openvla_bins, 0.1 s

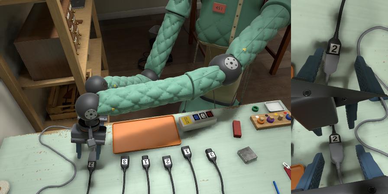R -208 163 883, -6 98 -17, -99 -8 -11, 54. L -204 208 834, -14 85 50, -99 -9 -11, 54. Camera 799, -6 -71 -70

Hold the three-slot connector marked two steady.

129 128 128 128 128 128 126 128 128 128 128 126 127 125
